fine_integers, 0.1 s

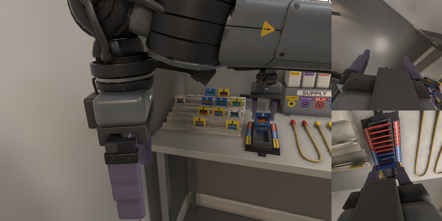R 165 -309 88, 0 0 -100, -93 36 0, 50. L 539 200 221, 0 0 -100, 0 -100 0, 94. Base. Camera 487 438 397, 4 -94 -34, -100 -2 -6
16549,-30892,8787,-17757,25913,-18,4951,53881,19958,22125,-31407,-1,-1,9400,0,0,0

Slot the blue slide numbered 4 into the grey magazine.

16454,-30862,7887,-17751,25905,6,4739,53879,19908,22097,-31416,0,0,9400,-1,-1,-1
